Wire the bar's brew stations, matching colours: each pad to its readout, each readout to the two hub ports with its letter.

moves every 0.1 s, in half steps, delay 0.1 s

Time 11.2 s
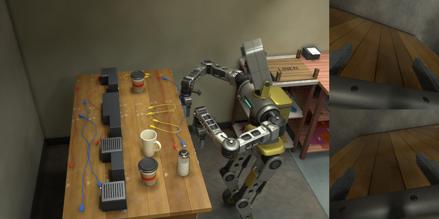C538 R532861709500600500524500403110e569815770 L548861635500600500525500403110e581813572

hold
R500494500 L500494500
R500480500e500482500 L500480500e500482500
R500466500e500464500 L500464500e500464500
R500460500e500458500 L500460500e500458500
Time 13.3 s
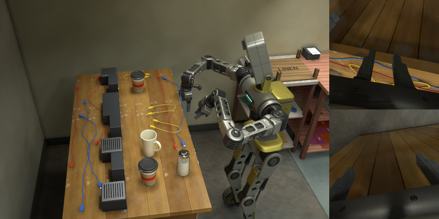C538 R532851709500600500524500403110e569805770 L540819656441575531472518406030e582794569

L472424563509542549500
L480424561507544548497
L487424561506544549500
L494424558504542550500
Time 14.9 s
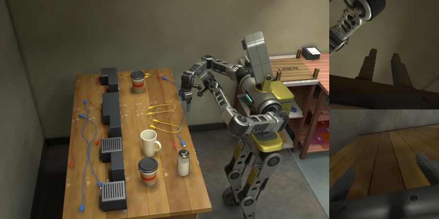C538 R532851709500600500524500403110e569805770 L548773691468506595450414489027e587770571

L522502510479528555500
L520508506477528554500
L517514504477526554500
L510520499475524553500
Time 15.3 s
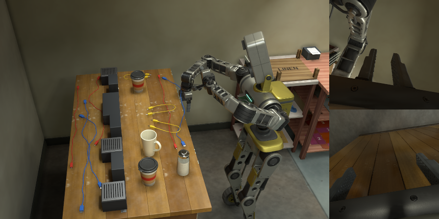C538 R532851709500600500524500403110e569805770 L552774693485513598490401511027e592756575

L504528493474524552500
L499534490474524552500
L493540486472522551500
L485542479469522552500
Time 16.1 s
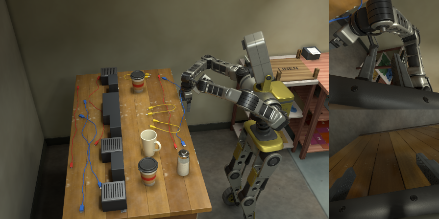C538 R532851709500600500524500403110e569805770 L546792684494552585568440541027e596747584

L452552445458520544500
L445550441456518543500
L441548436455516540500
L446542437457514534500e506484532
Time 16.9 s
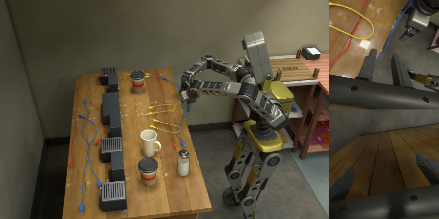C538 R532851709500600500524500403110e569805770 L527808663477582553591500540027e597743594

hold
hold
L500514500500508500500
L499528497500518500500
L499544494498528499500
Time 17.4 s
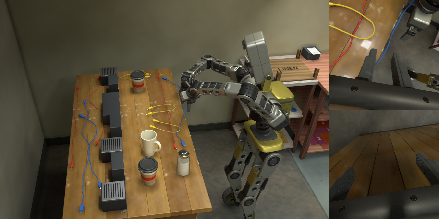C538 R532851709500600500524500403110e569805770 L527811662480582554594500534027e594745592

L499554494500532500500
L498558496501530498500
L499552497501522498500
L501538498500512500500
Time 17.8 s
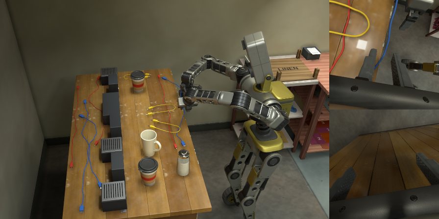C538 R532851709500600500524500403110e569805770 L527823661493582557599499514027e586756589

L500522500
L500510500
hold
hold
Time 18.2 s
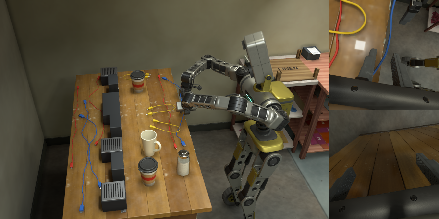C538 R532851709500600500524500403110e569805770 L527826661493582557599500512027e585758589

hold
L500502500
L500506500
L500510500
L500510500
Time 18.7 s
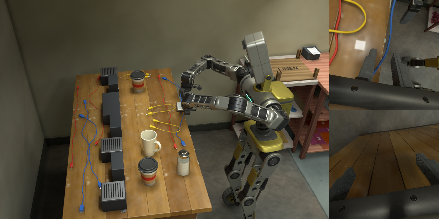C538 R532851709500600500524500403110e569805770 L527827661493582557599500512027e585759588

L500510500
L500514500
L500500500
hold
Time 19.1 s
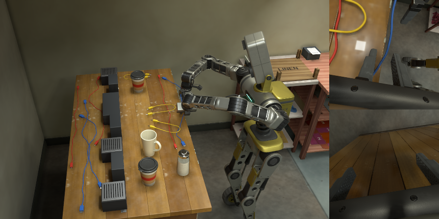C538 R532851709500600500524500403110e569805770 L527827661493582557599500512027e585759588

hold
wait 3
L499502497
L497504493500500500479
hold
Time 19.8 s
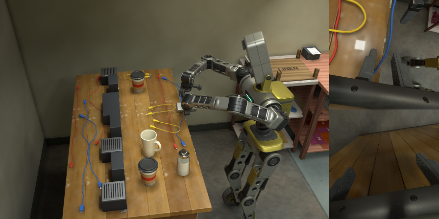C538 R532851709500600500524500403110e569805770 L527827661493582557599500512027e585759588

hold
L502504497498500499497
hold
L502504497498500499506
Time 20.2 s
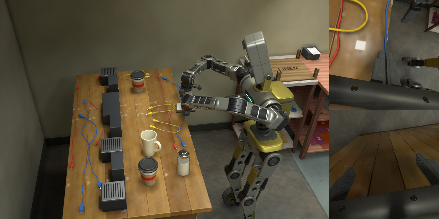C538 R532851709500600500524500403110e569805770 L526827661493582557599500512000e585759588

hold
L501504498500500500497
hold
L503504499498500499505
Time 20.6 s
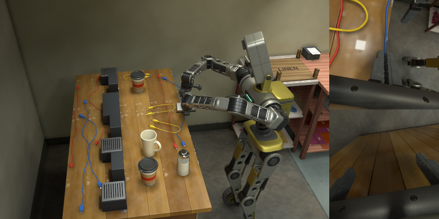C538 R532851709500600500524500403110e569805770 L526827660493582557599500512000e585759588

L501504498498500499506
hold
L503504499498500499497
hold
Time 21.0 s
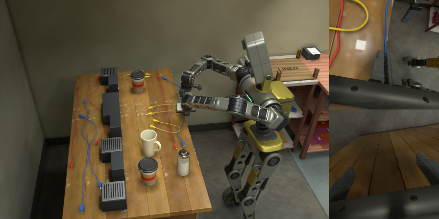C538 R532851709500600500524500403110e569805770 L527827660493582557599500512001e585759588

L500504500500502500506
hold
L500504500501500498497
hold
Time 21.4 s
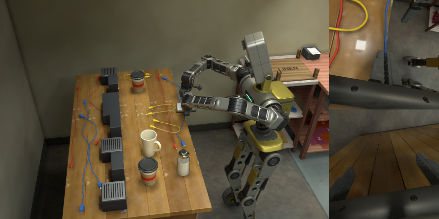C538 R532851709500600500524500403110e569805770 L527827660493582557599500512004e585759588

L500500500500500500500
L500500500500500500509
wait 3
L496496500
L492490497
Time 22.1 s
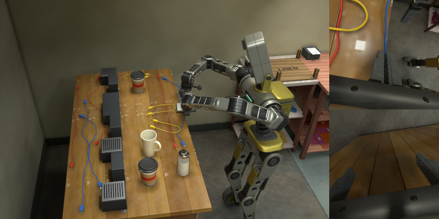C538 R532851709500600500524500403110e569805770 L526827660493582557599500512003e585759587

L483486494500498500500
L472486489499496502500
R502500501 L461490482500494500500
R506500502 L455496478500492500500
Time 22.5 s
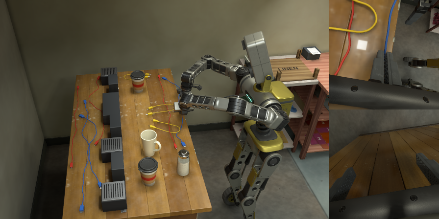C538 R532851709500600500524500403110e569805770 L520824658491582557599500514003e584761588

R518500505 L458504480500494500500
R532500509 L466510486499494502500
R543500511 L479510491
R546500510 L491508496
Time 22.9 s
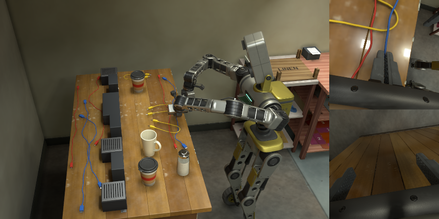C538 R539851711500600500524500403110e573804773 L513826654489582556598501519003e581765590

R537500509 L498506499
R522500507
R511500502
hold
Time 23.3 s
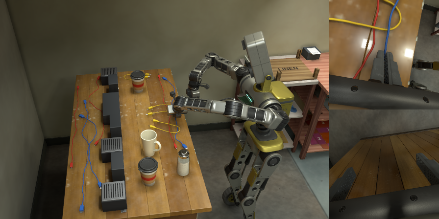C538 R544851712500600500524500403110e576803776 L513826654489582556598501519003e581765590

hold
hold
L500500500498500499520
hold
hold
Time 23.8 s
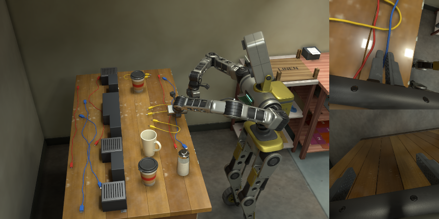C538 R544851712500600500524500403110e576803776 L513826654489582556598501519023e581765590

hold
R502498501501504498500 L500494500
R506492502499512497500 L500484500
R509480501499528494500 L506470499503498499500
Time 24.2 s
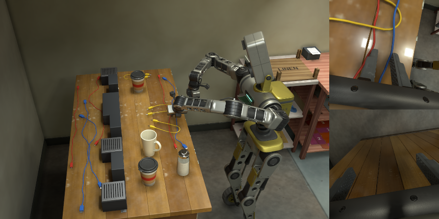C538 R544850712501600500520500402110e576803776 L513825654489582556598500519023e581764590

R513466501502544489500 L516458494503492499500e524464489
R513456501501554487500 L529456481500484500503e541444477
R510450499498560485500 L545462467500474500500e556442450
R506448499495564485500 L558466454502468501510e569442437
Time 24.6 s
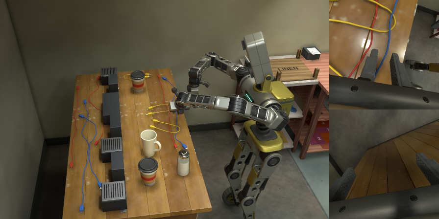C538 R547843712509600498487500401110e575801775 L517817651484582555596500528026e589754584

R504448498495564485500 L562468445503464502500e583440441
R500448496494564487500 L562470437503462502512e588450445
R498448496491562487500 L560470436503460499500e588466445
R496448495489562488500 L555470433503462499510e587478446
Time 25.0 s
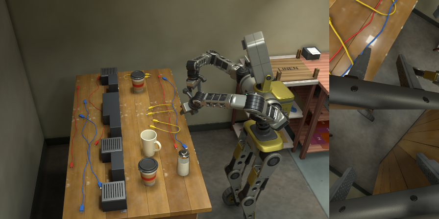C538 R547831711516598488442499419110e576798776 L531810639467580550585501553047e608744571

R493448493489564488500 L551470431502462501500e586484451
R490448494489564491500 L550470430502462501511e585492452
R489448495488562492500 L548470429503462499500e584502454
R487448494484562495500 L546468425500462500510e581512455
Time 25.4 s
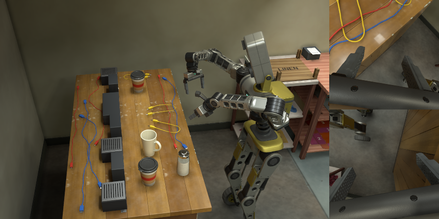C538 R545820710514595472411499455110e579796778 L542803623453578540565500576068e628742560

R483448494486564496500 L542468423500462500500e578524453
R481448493485564497500 L541466422502462501512e572538451
R480446494484564499500 L538466418502460501500e565550451
R479448496485564502500 L538466415499460502510e554558454
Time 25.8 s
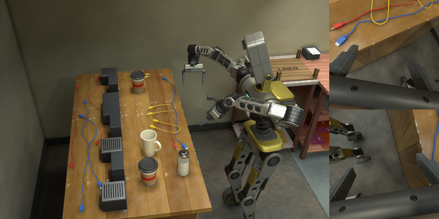C538 R541806709496590456400500508110e583794780 L553794604441577524538500593090e644750549

R476448497485566505500 L535464413499460502500e541564455
R473446497485566505500 L531464411500460500505e528564461
R471448498486566507500 L526464407500460500500e519558470
R469450499487566509500 L518466409499460502500e510548478
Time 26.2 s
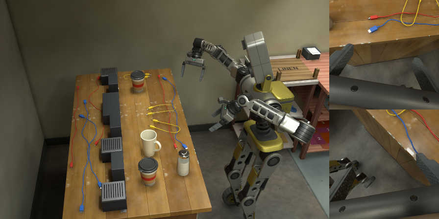C538 R535794708469584455417499556110e584792781 L560786585435576506509500600105e652764540

R469450499489566510500 L509468416499462502500e500534486
R468452501488562511500 L499474431500470500500e494518491
R467458503491558511500 L494484454500480500500e489510495
R472468503494548510500 L495492475498488499500e491506496
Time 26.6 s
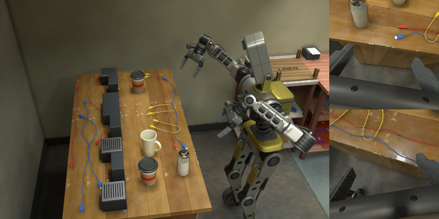C538 R529785708446578467447500585110e579788777 L561781571434575492488499599105e651770538

R479478503496534507500 L498498489
R487488501498520503500
hold
L499500502
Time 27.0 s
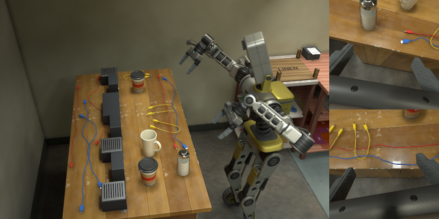C538 R525781709437575478467500595110e575786774 L560780569435575489484500599105e650770538

hold
hold
B504500499
B514500496
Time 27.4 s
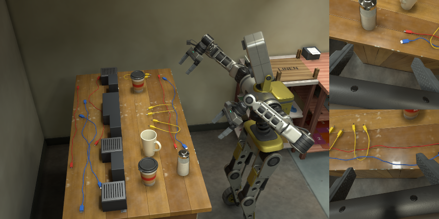C538 R525781709437574478467500595110e575786774 L560780569435575489484500599105e650770538

B529500491
L494502498500500500500 B543500487
B552499485
R496502500500500500500 B557499483
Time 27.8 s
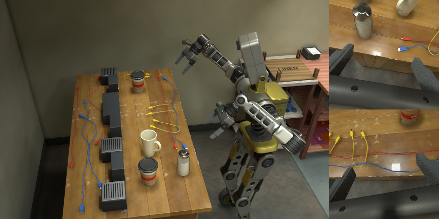C538 R513781709436574480470500595110e562786773 L544780568434575491487500599105e629770534

B557499483
B552499484
B542499487
R504498500 B530500491
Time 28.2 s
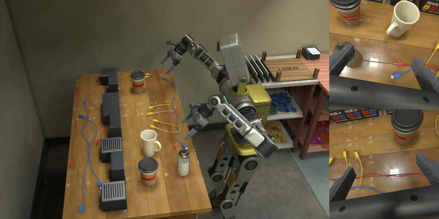C538 R491781710435575483475500597110e545786772 L515781568434575495492500600105e600770530

B515500496
hold
hold
hold
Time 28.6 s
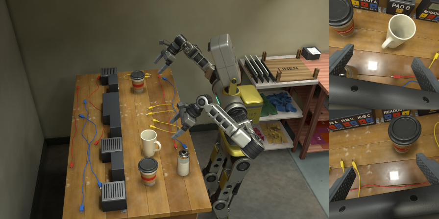C538 R486781711435574484476500597110e542786772 L508780568434575495493500600105e595770529

hold
hold
hold
R499500502 L499500497
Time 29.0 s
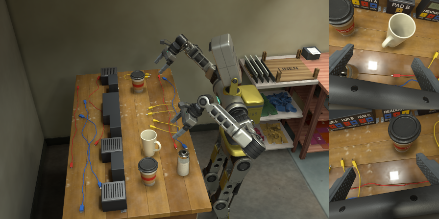C538 R487781711435574484476500597110e542786772 L509780568434575495493500600105e596770529

R485502505500502504500 L488500485500494504500
R466504509498506511500 L476502468499486509500e489516495
R436512518497512519500 L457508441497474515500e481526493
R409524527494516527500 L440516419496464521503
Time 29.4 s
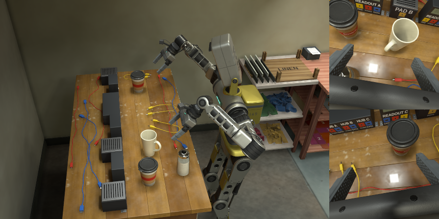C538 R481781712430570485479500598110e543788772 L505781563431572490486501599105e593773528

R398534532496518533500 L428522404494458525500
R403540533496518536500 L427528399491456525500
R427534525497514527500 L432532402489458524500
R454524516498508518500 L442532413488460523500
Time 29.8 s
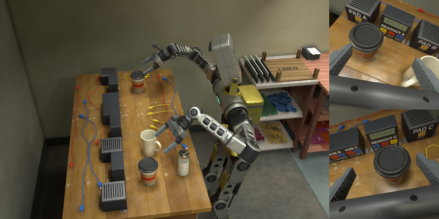C538 R459790720414551495493500600110e545794774 L488787540427556460452500588108e589776528

R478512505 L458526435489470517500
R494504501 L474518462494482510500
L489508484497492505500
hold
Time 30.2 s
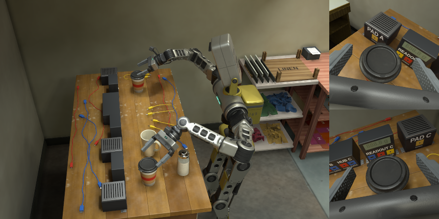C538 R456791720412547495495500600110e546795774 L482791530430547446439500579108e584776528

L500500500
hold
R500502500 L498502499
R493508500500502500500 L493508496
R483518501 L487518491
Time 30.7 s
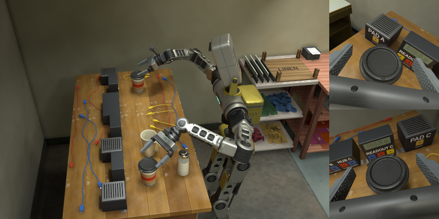C538 R456792720412547496495500600110e545795774 L481792530430547446439500579108e584776528

R471532501 L476532485e488496504
R467544500 L470544481500498500500
R472546499499500502500 L475544484
R483544501 L485544490
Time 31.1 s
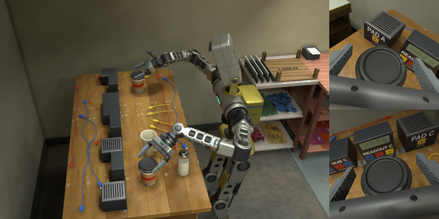C538 R450799720412547496496500600110e544797773 L476799526431547446438500579108e581776529

R493532500 L495532497
R499518502 L500520500
R500508500 L500508500
hold
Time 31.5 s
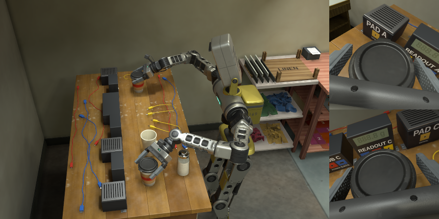C538 R448805721412547496496500600110e544799774 L475805525430547446438500579108e580778529

hold
R500500500500500500497 L500500500500500500497
R502500501500500500496 L500500500500500500496
hold
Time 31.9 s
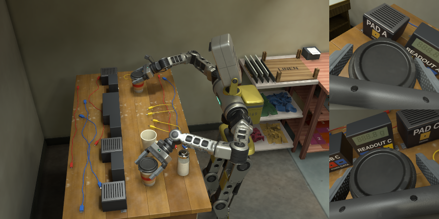C538 R448805720412547496496500600106e544799774 L475805525430547446438500579104e580778529

R500500500500500500497 L500500500500500500497
hold
R500500500500500500497 L500500500500500500497
R500500500
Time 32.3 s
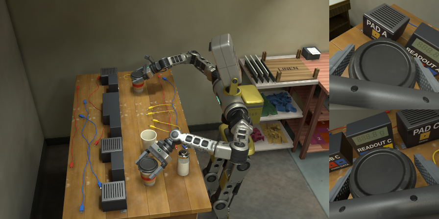C538 R448805720412547496496500600100e544799774 L475805525430547446438500579098e580778529

R500500500500500500497 L500500500500500500497
hold
R500500500500500500497
hold
hold
